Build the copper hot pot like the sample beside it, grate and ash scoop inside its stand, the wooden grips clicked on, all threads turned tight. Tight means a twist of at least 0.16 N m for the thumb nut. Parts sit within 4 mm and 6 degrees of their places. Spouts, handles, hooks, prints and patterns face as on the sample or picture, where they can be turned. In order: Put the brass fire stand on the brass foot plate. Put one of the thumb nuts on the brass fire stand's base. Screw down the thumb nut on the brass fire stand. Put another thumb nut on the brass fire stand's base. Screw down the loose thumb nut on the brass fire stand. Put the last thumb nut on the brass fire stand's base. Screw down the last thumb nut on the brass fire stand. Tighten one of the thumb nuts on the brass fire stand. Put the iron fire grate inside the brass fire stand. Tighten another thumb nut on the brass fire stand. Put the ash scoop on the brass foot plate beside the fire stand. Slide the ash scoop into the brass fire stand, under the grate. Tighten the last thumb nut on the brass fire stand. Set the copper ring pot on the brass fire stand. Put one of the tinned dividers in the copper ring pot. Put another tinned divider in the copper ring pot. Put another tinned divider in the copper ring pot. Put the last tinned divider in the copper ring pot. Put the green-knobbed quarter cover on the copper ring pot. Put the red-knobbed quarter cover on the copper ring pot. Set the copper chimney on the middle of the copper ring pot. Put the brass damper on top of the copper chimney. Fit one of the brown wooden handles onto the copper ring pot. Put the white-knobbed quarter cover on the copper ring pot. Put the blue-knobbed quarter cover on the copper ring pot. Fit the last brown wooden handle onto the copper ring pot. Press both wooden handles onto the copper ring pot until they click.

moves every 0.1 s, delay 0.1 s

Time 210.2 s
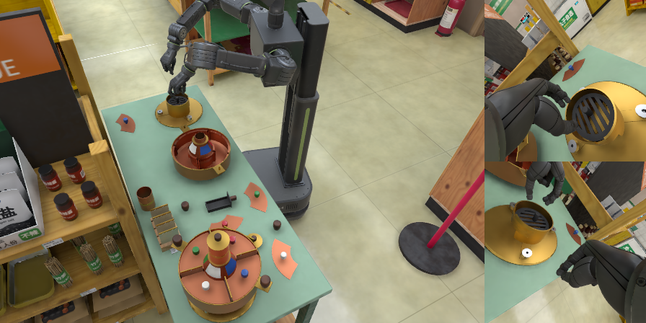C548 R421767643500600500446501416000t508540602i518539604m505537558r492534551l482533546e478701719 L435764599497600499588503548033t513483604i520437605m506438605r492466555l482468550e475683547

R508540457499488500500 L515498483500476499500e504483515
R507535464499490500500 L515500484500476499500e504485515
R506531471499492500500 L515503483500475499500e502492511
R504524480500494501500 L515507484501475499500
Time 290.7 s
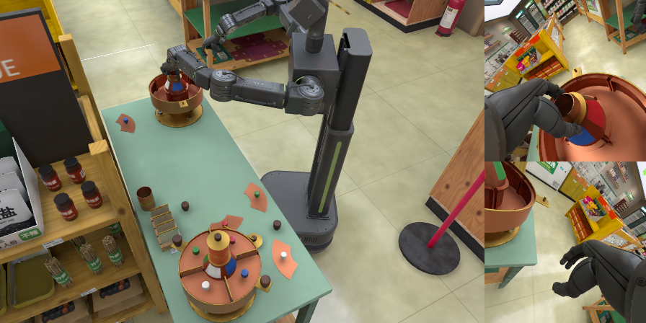C548 R469752663500600500404500528034t512516604i520562605m505563606r492534556l482532550e559699693 L432744603505599509570502428055t515492605i520422607m504427606r491464547l482465542e493698523

hold
hold
L502494498500500500500
hold
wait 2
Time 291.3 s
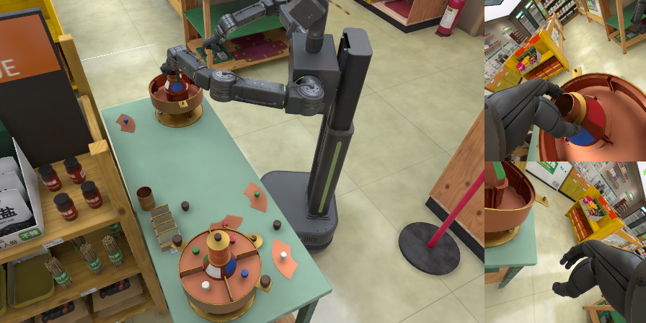C548 R469752663500600500404500528034t512516604i520562605m505563606r492534556l482532550e558699692 L432744603505599509570503428055t515492605i520422607m504427606r491464547l482465542e493698523

L502493498
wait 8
L503498498t501470494i499513501m501516497
Lt500495500i500502500m500503500
Lt500501500i500499500m500499500
Lt500501500i500499500m500499500
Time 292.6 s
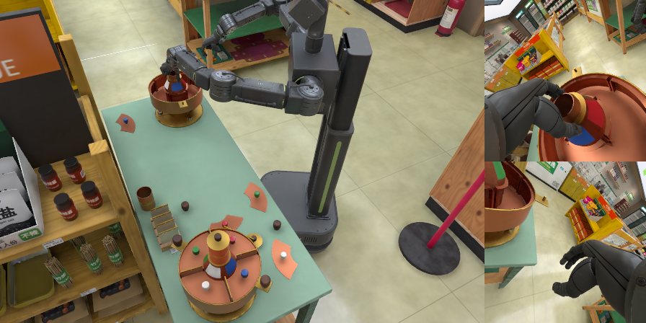C548 R469752663500600500404500528034t512516604i520562605m505563606r492534556l482532550e559699692 L432744602505599509570502428057t515493605i520421607m503426606r491464547l482465542e493697523

Lt500501499i500499500m500499499
Lt500502500i500499500m500499500
Lt499507499i500496499m501494499r500500501l500501502
Lt499512499i500494498m502490499r500501503
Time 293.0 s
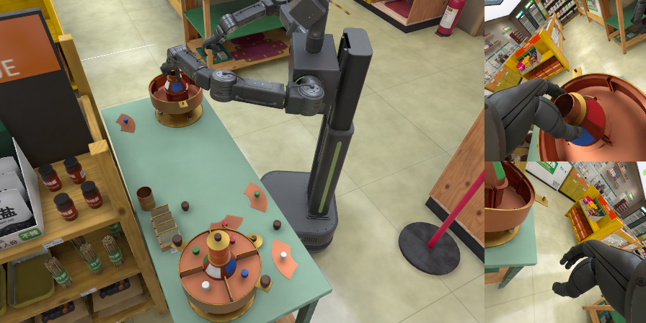C548 R469752663500600500404500528034t512516604i520562605m505563606r492534556l482532550e558699692 L432743602505599509570502428062t515496604i520419607m503423606r491464547l482465542e493698523

Lt499508499r500503504l500502505
L501500499t499503500i500496499m501498500r500501505l500500503
Lt499499500m500503500l500500502
Lt499498501i500499500r500500502l501500501
